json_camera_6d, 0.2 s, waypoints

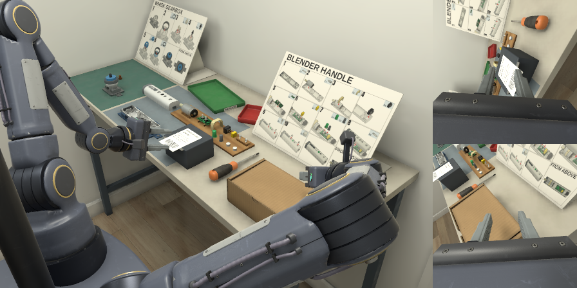R 239 79 989, -20 4 98, 98 4 19, 47. L -147 -14 1165, 73 0 69, -17 97 19, 34. Base. Camera 766, -3 -83 -56
{"right": {"position": [0.239, 0.079, 0.989], "rotation": [0.033, -0.998, 0.052, 0.980, 0.043, 0.194], "gripper": 0.047}, "left": {"position": [-0.147, -0.014, 1.165], "rotation": [0.663, 0.254, -0.704, -0.173, 0.967, 0.186], "gripper": 0.034}, "base": [0.000, 0.000, 0.000]}

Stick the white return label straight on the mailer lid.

{"right": {"position": [0.235, 0.089, 0.992], "rotation": [-0.089, -0.996, 0.020, 0.984, -0.084, 0.154], "gripper": 0.007}, "left": {"position": [-0.182, -0.018, 1.179], "rotation": [0.652, 0.372, -0.661, -0.222, 0.927, 0.303], "gripper": 0.034}, "base": [0.000, 0.000, 0.000]}
